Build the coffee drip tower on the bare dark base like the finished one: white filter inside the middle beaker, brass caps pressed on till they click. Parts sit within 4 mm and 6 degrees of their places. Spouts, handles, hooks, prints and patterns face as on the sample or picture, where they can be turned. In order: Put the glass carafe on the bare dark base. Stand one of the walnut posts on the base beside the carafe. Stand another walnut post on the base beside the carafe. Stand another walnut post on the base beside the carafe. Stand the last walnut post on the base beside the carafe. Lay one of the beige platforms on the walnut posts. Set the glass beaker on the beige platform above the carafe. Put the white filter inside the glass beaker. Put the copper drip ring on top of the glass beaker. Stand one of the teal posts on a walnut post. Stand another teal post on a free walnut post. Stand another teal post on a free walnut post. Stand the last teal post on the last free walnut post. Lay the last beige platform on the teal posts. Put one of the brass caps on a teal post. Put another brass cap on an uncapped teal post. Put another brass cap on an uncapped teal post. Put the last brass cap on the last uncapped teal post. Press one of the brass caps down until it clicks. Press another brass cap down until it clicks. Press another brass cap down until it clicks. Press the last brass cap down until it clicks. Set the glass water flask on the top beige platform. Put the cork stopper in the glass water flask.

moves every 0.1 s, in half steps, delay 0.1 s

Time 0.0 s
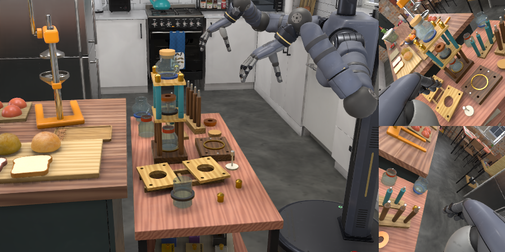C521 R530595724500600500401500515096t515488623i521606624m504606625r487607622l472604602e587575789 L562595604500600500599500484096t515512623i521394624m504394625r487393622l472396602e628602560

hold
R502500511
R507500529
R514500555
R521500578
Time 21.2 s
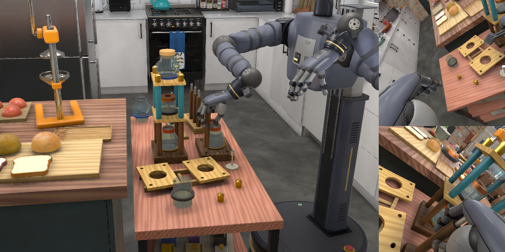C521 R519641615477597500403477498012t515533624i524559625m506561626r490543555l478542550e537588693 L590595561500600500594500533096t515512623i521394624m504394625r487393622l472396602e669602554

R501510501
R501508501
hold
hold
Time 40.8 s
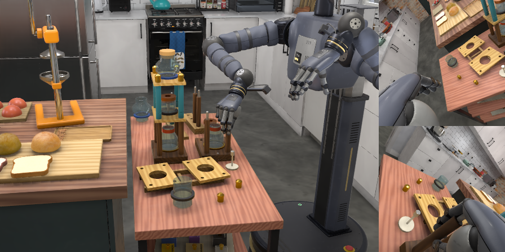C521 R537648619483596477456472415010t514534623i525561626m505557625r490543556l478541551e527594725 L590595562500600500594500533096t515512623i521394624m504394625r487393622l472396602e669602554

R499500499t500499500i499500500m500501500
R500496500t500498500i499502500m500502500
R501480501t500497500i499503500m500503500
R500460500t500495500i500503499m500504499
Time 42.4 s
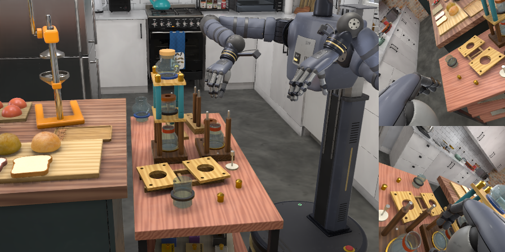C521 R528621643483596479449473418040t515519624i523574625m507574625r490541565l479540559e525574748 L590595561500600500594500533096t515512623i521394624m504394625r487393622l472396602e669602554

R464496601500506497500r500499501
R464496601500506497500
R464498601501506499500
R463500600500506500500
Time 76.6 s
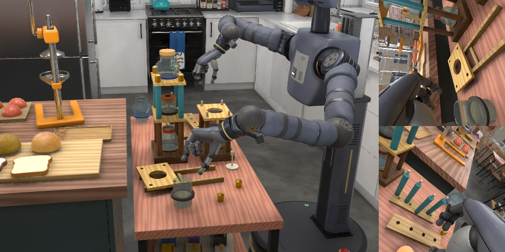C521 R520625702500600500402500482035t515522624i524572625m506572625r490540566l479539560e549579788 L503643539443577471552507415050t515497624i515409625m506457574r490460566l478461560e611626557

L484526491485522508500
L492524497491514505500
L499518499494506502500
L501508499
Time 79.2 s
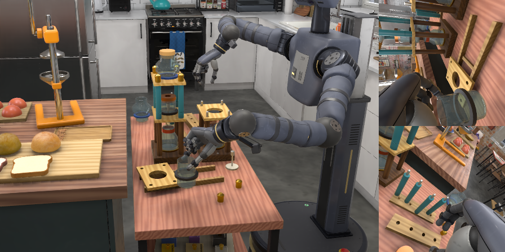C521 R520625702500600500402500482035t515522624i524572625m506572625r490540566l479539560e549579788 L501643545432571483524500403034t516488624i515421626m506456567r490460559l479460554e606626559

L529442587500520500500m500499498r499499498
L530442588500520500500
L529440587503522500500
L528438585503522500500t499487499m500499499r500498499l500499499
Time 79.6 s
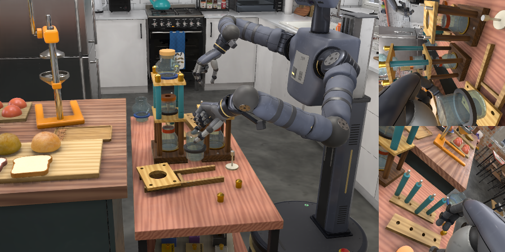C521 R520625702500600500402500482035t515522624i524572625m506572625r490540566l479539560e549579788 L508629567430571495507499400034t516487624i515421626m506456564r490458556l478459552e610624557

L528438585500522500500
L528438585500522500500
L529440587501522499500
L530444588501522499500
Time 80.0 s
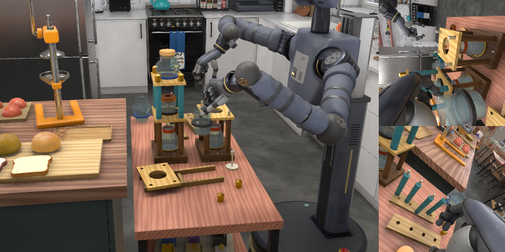C521 R520625702500600500402500482035t515522624i524572625m506572625r490540566l479539560e549579788 L514615586430571507490500400034t515487625i515421626m506455563r490457556l478458551e607622557

L530450591501522501500
L527462594501522501500
L527476599501522499500
L525494601501522499500e465502521
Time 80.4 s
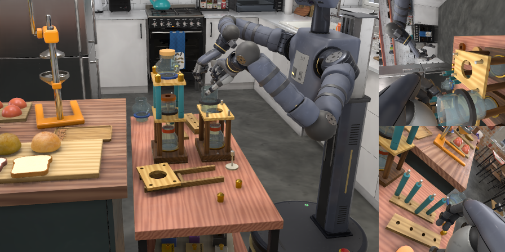C521 R520625702500600500402500482035t515522624i524572625m506572625r490540566l479539560e549579788 L521604607432571519474500404034t515487625i515421626m506455563r490457556l478458551e600620560

L523506595500524500500
L517516573501524501500
L511524549501522501500
L504530523501514499500
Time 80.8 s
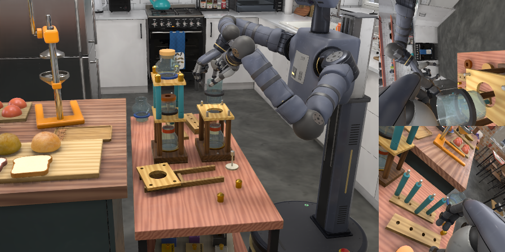C521 R520625702500600500402500482035t515522624i524572625m506572625r490540566l479539560e549579788 L526605628436571530457500410034t515487625i515421626m506455563r490457556l478458551e593622565

L501528504
L501516499
hold
L500500500
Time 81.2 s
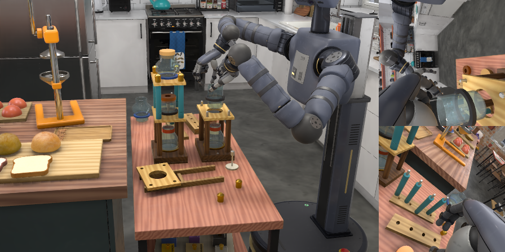C521 R520625702500600500402500482035t515522624i524572625m506572625r490540566l479539560e549579788 L527611631439571534452501412034t515487625i515421626m506455563r490457556l478458551e593625566

Lt501488498
hold
L500508500
L499518501499500501500
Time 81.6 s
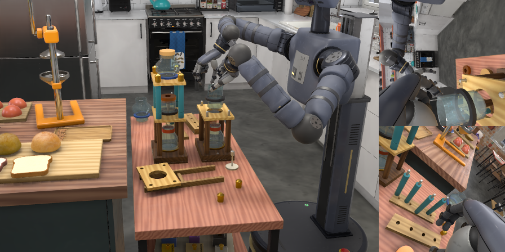C521 R520625702500600500402500482035t515522624i524572625m506572625r490540566l479539560e549579788 L526611631439571534452501412034t515487624i515421626m506455563r490457556l478458551e593626566

L500524500
L500524500
L501530501
L501534501
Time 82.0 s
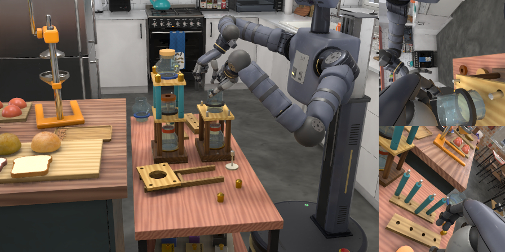C521 R520625702500600500402500482035t515522624i524572625m506572625r490540566l479539560e549579788 L526617631438571534452500412034t515487624i515421626m506455563r490457556l478458551e595628566

L503530500
L501520499
L500508500
L500502500499500499500
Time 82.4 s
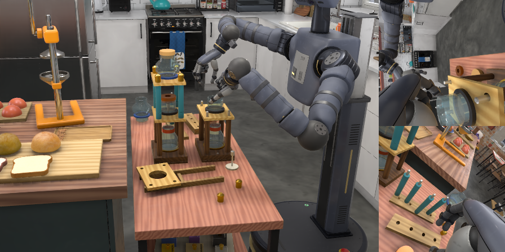C521 R520625702500600500402500482035t515522624i524572625m506572625r490540566l479539560e549579788 L526622631438571534452500412034t515487624i515421626m506455563r490457556l478458551e598631566

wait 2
Lt501494500i501506500
L500500500t501500500i501500500
Lt500502500i500499500
L499496501t500503500i500497500
L500484500t500503500i500496500
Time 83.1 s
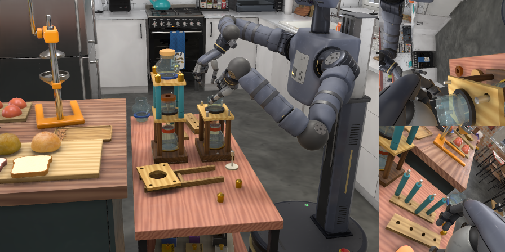C521 R520625702500600500402500482035t515522624i524572625m506572625r490540566l479539560e549579788 L527622631439571534452500412037t515489624i515420626m506455563r490457556l478458551e598631566

L500472500t500506500i500493500m500501503r500501502l500501501
L501468501t500504500m500501506r500504504l501503503
L501472501r500501505l500501504
L500484500m500500506r500501503l500501503
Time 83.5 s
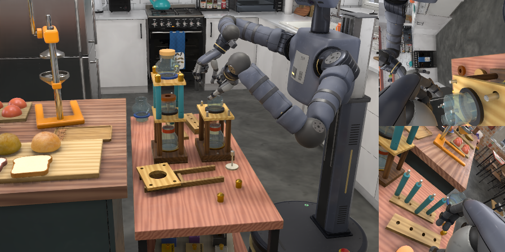C521 R520625702500600500402500482035t515522624i524572625m506572625r490540566l479539560e549579788 L526618631439571534452500412043t514493624i515414626m506455564r490458557l478459551e595629566

Lt500499500m500500505r500499505l501500506
L500498500m500501505
hold
Lr500500502l500500501
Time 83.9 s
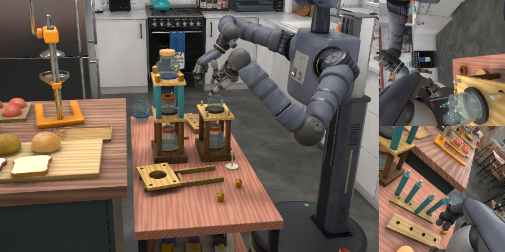C521 R520625702500600500402500482035t515522624i524572625m506572625r490540566l479539560e549579788 L526615631439571534452500412045t515494624i515412626m506456573r490459563l479461558e594628566

hold
L503500492500498497500t500491500i500507500r500501502
L513498478499494493500t500488500i500511500r500501501
L522498456497490484500t500488500i500511500
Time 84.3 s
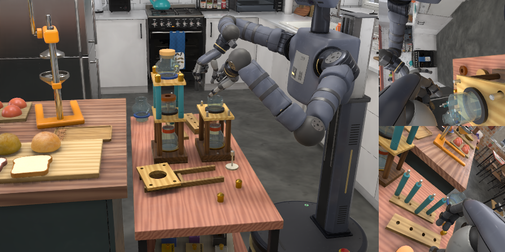C521 R520625702500600500402500482035t515522624i524572625m506572625r490540566l479539560e549579788 L527615630439572533453500412038t515489624i515416626m506457574r490459566l479461559e595627566

L531500435493486477500t500490500i500511500
L533508425492482473500t501500500i500503499
L532520421493480471500t501495499i501508498m500500498r500500498l500500499
L527532425493480468500t500498500i500503500m500500501r499500500l500500501
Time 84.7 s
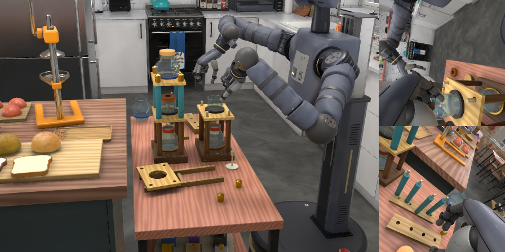C521 R520625702500600500402500482035t515522624i524572625m506572625r490540566l479539560e549579788 L534617615450584523464503407023t515480624i515427625m506457574r490460566l479461559e602623560

L521544430492480467500m500500501r500500501
L515554441492480470500t500499500m500500501r500500501l501500501e532488485
L510562454492480470500t501493499i501506499m500500498r500500498l501500498e523492490
L504568472491480468500t500499500i500502500m500499500r500500499l501500500
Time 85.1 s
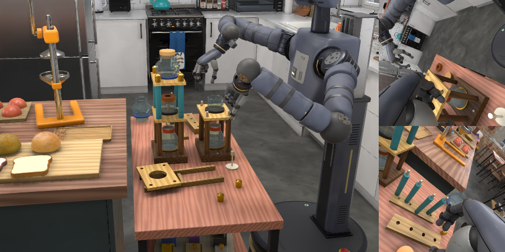C521 R520625702500600500402500482035t515522624i524572625m506572625r490540566l479539560e549579788 L539628600469594511480505402019t515477624i515430625m506457574r490460566l479461560e611621556

L499574490491480468500i500499500r500500501
L497574503492482470500r500500501l500500501
L495572510492482473500m500500501
L495560510494486478500
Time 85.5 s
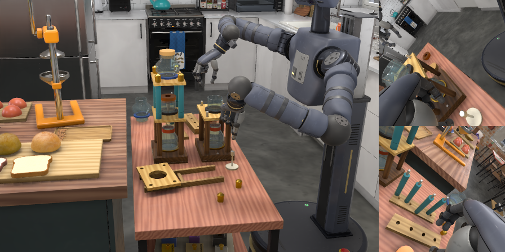C521 R520625702500600500402500482035t515522624i524572625m506572625r490540566l479539560e549579788 L540644598491600502495502400018t515476624i516430625m506456574r490460566l479461560e611623556

L500544506497492487500
L501526501499496496500
hold
hold
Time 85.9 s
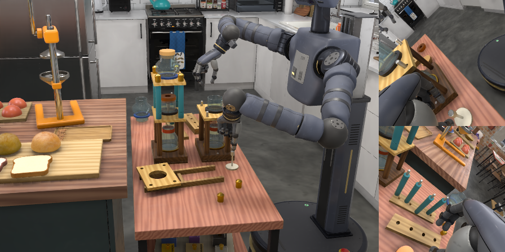C521 R520625702500600500402500482035t515522624i524572625m506572625r490540566l479539560e549579788 L540653599500600500501500400018t515476624i515430625m506456575r490460566l479461560e610626558

hold
hold
L497508500t500495500i500504500
L497518500
L500522500i500504500
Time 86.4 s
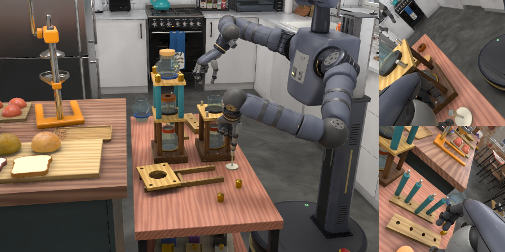C521 R520625702500600500402500482035t515522624i524572625m506572625r490540566l479539560e549579788 L540653599500600500501500400018t515476624i515430625m506456575r490460566l479461560e610626558

L500522500t500496500i500505500
L500518500499498499500
L500512500t500497500i500505500
L500506500500500500500t500497500i500505500
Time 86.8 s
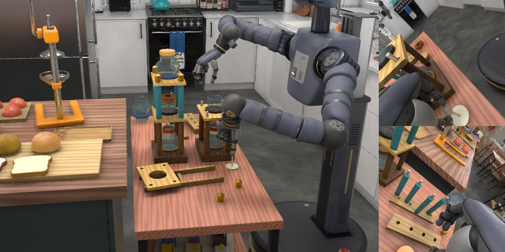C521 R520625702500600500402500482035t515522624i524572625m506572625r490540566l479539560e549579788 L540658598500600500502500400008t515470624i516436625m506456575r490460566l479461560e610628559

Lt500497500i500505500
Lt499496500i500505500
Lt499498500i500502500
Lt500497499i501505498m500500499
